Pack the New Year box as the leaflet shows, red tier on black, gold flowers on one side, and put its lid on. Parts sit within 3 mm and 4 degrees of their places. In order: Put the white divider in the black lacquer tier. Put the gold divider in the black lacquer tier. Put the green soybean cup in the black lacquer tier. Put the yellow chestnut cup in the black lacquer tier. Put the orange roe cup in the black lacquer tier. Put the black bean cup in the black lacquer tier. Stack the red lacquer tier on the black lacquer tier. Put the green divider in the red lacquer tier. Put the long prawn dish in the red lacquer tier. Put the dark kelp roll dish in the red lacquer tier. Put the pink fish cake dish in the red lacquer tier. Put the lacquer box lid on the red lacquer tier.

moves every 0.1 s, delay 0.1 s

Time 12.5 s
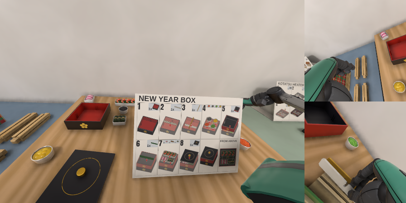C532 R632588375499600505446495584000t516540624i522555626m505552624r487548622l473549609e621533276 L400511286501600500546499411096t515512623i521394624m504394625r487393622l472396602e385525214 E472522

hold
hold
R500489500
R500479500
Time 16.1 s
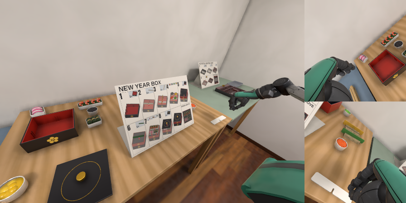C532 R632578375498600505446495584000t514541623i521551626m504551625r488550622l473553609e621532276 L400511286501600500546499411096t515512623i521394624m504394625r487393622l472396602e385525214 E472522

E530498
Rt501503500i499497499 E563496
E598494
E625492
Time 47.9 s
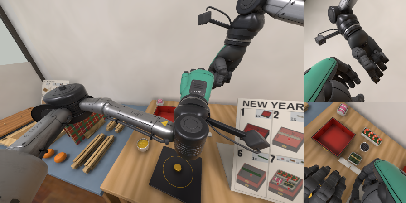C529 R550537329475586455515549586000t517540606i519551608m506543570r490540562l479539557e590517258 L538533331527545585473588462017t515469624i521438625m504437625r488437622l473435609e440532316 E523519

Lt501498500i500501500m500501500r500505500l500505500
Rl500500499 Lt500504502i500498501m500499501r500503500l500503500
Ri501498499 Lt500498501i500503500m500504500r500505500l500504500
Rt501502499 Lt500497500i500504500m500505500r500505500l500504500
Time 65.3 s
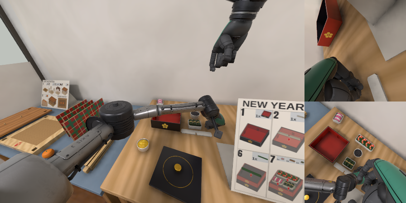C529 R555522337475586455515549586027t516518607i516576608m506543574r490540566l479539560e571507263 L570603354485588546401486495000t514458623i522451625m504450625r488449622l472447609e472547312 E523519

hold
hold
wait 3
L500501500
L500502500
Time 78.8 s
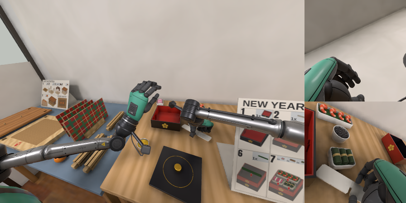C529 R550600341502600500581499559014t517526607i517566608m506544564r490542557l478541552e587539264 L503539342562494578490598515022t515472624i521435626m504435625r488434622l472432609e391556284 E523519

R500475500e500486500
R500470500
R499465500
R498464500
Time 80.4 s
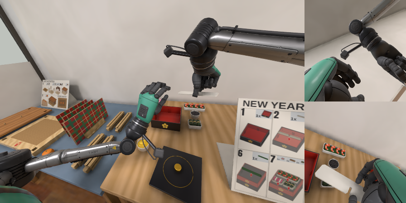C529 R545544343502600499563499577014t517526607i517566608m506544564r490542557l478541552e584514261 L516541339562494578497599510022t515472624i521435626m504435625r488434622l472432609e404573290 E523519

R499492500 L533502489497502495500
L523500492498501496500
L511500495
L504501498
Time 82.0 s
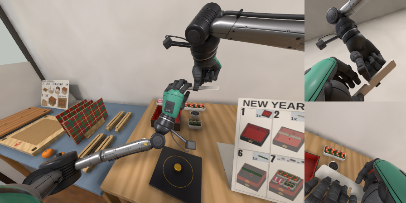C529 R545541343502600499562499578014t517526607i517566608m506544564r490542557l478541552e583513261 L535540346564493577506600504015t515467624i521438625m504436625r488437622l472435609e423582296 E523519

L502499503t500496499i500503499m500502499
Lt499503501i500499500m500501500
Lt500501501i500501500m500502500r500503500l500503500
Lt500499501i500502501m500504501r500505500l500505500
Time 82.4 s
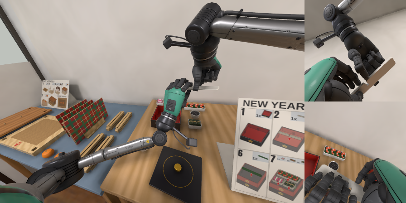C529 R545541343502600499562499578014t517526607i517566608m506544564r490542557l478541552e583513261 L536540347564493577506600505013t515467624i521439625m504438625r488437622l472435609e424582297 E523519

Lt500496500m500505500r500505500l500505500
Lt500495500i500504500m500505500r500505500l501506500
Lt500496500i500505500m500505500r500505500l501506500
Lt500496500i500505500m500505500r500505500l500506500
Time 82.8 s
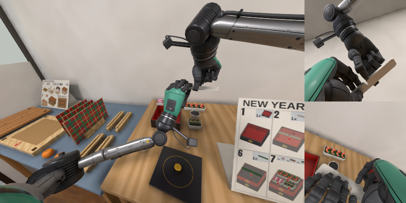C529 R545541343502600499562499578014t517526607i517566608m506544564r490542557l478541552e583513261 L536540347564493577506600504004t515463624i521443625m504444625r488444622l473443609e424582296 E523519

Lt500496500i500505500m500505500r500505500
Lt500497499i500502499m500501499r500505500l500504500
Lt501490497i500505498m501501499
Rt498503498i501495498r499501500 Lt502484494i499507497m501502498
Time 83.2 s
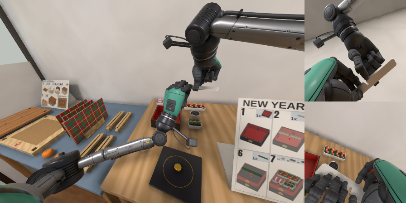C529 R545541343502600499562499578014t517526607i517566608m506544564r490542557l478541552e583513261 L536540347564493577506600504001t515462625i521446626m504447625r487450622l472449609e424582296 E523519

Lt502483493i499508496m500503498r500503499
Lt501483493i499510496m500505498r501504498l500501500
hold
Lr501504498
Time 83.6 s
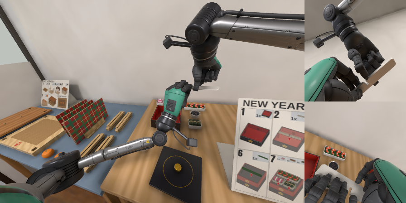C529 R545541343502600499562499578014t517526607i517566608m506544564r490542557l478541552e583513261 L536540347564493577506600504000t515461624i520446625m504448625r488450622l472450609e424582296 E523519

Lr500503499
Lm500503499
hold
Rt499502499i500496499 L500500500
Rt500501500i500499500 Lr501504498
Rt500499500i500501500
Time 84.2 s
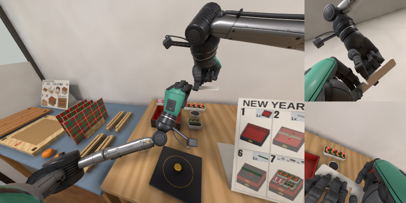C529 R545541343502600499562499578014t517526607i517566608m506544564r490542557l478541552e583513261 L536540347564493577506600505000t515461624i520446625m504448625r487450622l472450609e424583296 E523519

Rt500498500
Rt500497500i500503500
Rt500497500i500503500
Rt499495500i499506500m500500502r500499501l500499501
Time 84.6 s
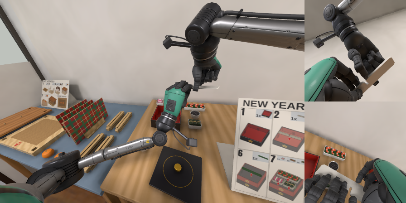C529 R545541343502600499562499578019t517523607i517569608m506544564r490542557l478541552e583513261 L536540347564493577506600505000t515461624i520446625m504448625r487451622l472450609e424583296 E523519

Rt499495500i499507500m500499505r500500503l501498503
Rm500500506r500500504l501497503
Ri500502499m500500506r500499503l501499505
R500498499m500500505r500500502
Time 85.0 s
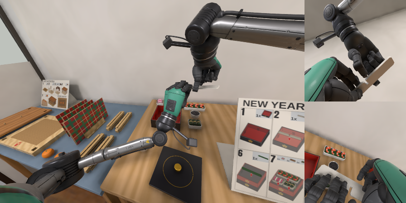C529 R545541343502600499562499578027t516518607i516576608m506544571r490542561l479539556e583513261 L536540347564493577506600504000t515461624i520446625m504448625r487451622l472450609e424583296 E523519

R502490498r500500502
R503480497r500500502l500500502
R505468496r500500502l500500502
R506462494r500500502
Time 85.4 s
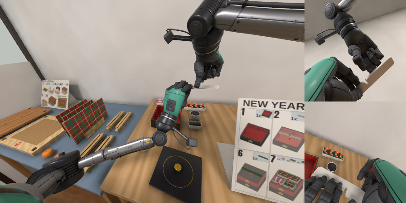C529 R546536343502600499562499578026t516518607i516575607m506544574r490541563l479539558e583511260 L536540347564493577506600504000t515461624i520446625m504448625r487451622l472450609e424583296 E523519

R505465495
R504475496r500499501
R502487498
Rr500499501
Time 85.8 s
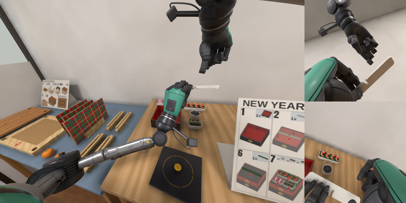C529 R548523341502600499562500578026t516518607i516575607m506544574r490541565l478539560e581506259 L536540347564493577506600505000t515461624i520446625m504448625r487451622l472450609e424583297 E523519

hold
hold
L497503504496500504500
L494508509491501508500t500484494
L491512513487501511500e481486501
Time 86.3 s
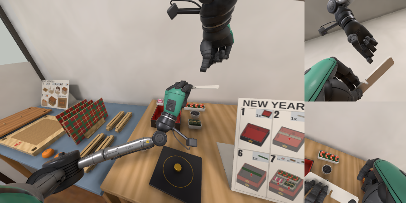C529 R548523341502600499562500578026t516518607i516575607m506544574r490540566l479539560e581506259 L535541348564498577503600501000t515461624i520446625m504448625r487451622l472450609e421581296 E523519

L490513515486501512500e480481503
L490513516485501513500
L490514517485501514500
L490515516485500514500
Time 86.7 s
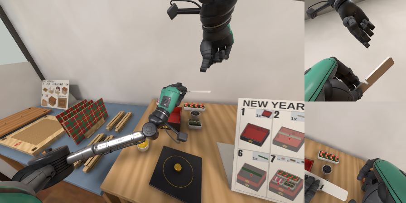C529 R548523341502600499562500578026t516518607i516575607m506544574r490540566l479539560e581506259 L531548354564523574486597482000t515461624i520446625m504448625r487451622l472450609e414574298 E523519

L490515517485500514500
L490514517485501514500
L490514517484501514500
L490515517484500514500
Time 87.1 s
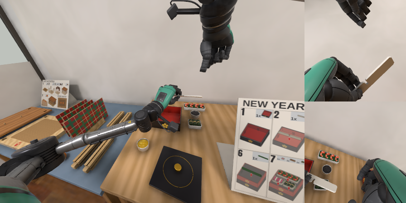C529 R548523341502600499562500578026t516518607i516575607m506544574r490540566l479539560e581506259 L527555361557549566468587463000t515461624i520446625m504448625r487452622l472450609e409563300 E523519

L491515517485500514500
L491515518485501514500
L491515518484501513500
L490515518484500513500
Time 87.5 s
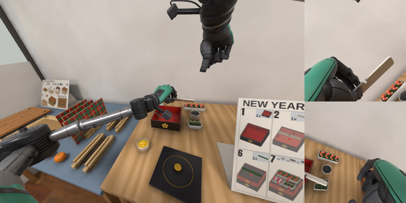C529 R548523341502600499562500578026t516518607i516575607m506544574r490540566l479539560e581506259 L524562367546571553452570447000t515461624i520446625m504448625r487452622l472450609e409553303 E523519

L491516518484500514500e508478509
L492516518485501514500e511480510
L492515518485501514500t499484494
L491517517485500514500
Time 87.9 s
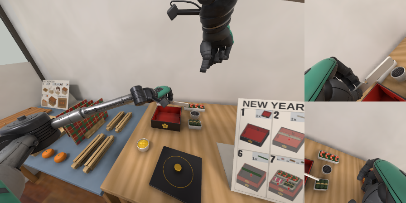C529 R548523341502600499562499578026t516518607i516575607m506544574r490540566l479539560e581506259 L520570374532588535440547435000t515461624i520446625m504448625r487452621l472450609e413546307 E523519

L492516518485500514500
L492516518485501514500
L492516517485501513500
L493514515487500511500
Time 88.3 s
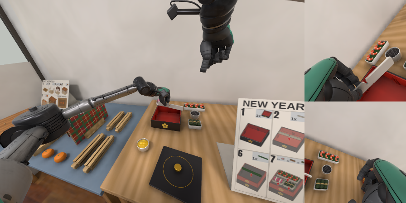C529 R548523341502600499562499578026t516518607i516575607m506544574r490540566l479539560e581506259 L516577380514598515433521429000t515461624i520446625m504448625r487452621l472450609e422543312 E523519

L495511512490500509500
L497505507494500506500
hold
hold
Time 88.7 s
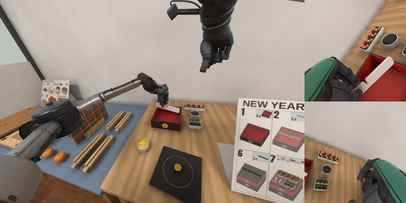C529 R548523341502600499562500578026t516518607i516575607m506544574r490540566l479539560e581506259 L513581384503600503431504427000t515461624i520446625m504448625r487452621l472450609e429542314 E523519

hold
hold
L500509496502501497500
L500518493502501495500
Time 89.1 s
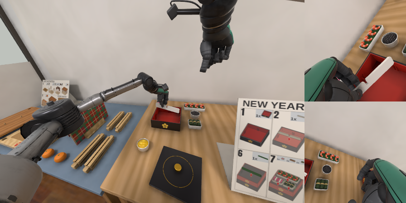C529 R548523341502600499562500578026t516518607i516575607m506544574r490540566l479539560e581506259 L513581384503600503431504427000t515461624i520446625m504448625r487452621l472450609e429542314 E523519

L500524494502498496500
L500520497501494498500
L500513497500488499500
L499506496500484499500e498497500
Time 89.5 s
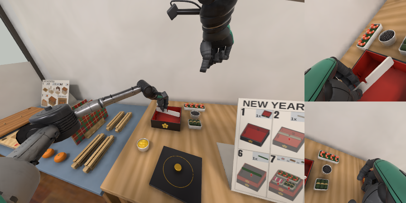C529 R548523341502600499562500578026t516518607i516575607m506544574r490540566l479539560e581506259 L514588382508600506434509426000t515461624i520446625m504448625r487452621l472450609e425546312 E523519

L499501496500484499500
L499499497500487500500
L499499499500492500500
hold
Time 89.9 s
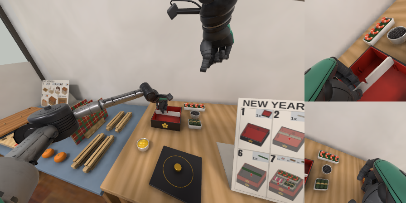C529 R548523341502600499562500578026t516518607i516575607m506544574r490540566l479539560e581506259 L513590381507600507452509413000t515461624i520446625m504448625r487452622l472450609e425545312 E523519

hold
hold
hold
L500500499500500501500
L500501499
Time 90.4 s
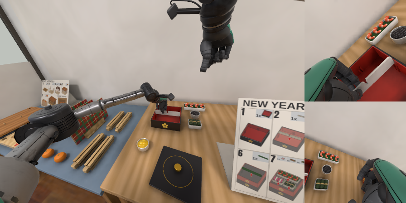C529 R548523341502600499562500578026t516518607i516575607m506544574r490540566l479539560e581506259 L513590381507600507453509412000t515461624i520446625m504448625r487452622l472450609e425545312 E523519

L501503499499500501500
L500505499
L500505499
L500505499
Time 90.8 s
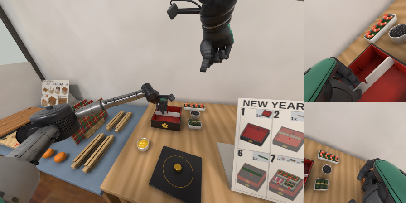C529 R548523341502600499562500578026t516518607i516575607m506544574r490540566l479539560e581506259 L513591380506600506453508412000t515461624i520446625m504448625r487452622l472450609e425546312 E523519

L500505500
L500506500
L500505500
L500505499
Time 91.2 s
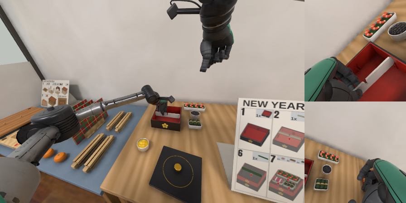C529 R548523341502600499562500578026t516518607i516575607m506544574r490540566l479539560e581506259 L513594381506600506453508412000t515461624i520446625m504448625r487452622l472450609e425547312 E523519

L500505499
L500505499
L500505500
L500505500
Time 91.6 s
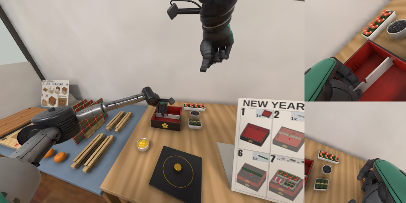C529 R548523341502600499562500578026t516518607i516575607m506544574r490540566l479539560e581506259 L513596381506600506453508412000t515461624i520446625m504448625r487452622l472450609e425548312 E523519

L500506499
L500505499
L500505499
L500505499
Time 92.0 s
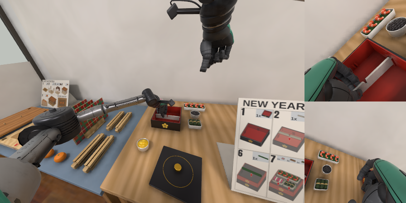C529 R548523341502600499562500578026t516518607i516575607m506544574r490540566l479539560e581506259 L513598381506600506453508412000t515461624i520445625m504448625r487452622l472450609e425548312 E523519

hold
hold
L500500499
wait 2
Lt499492497i500506498m500501499r500501499
Lt500501500i500501500m500501500r500501500
Li500499500m500499500r500499500l500499500
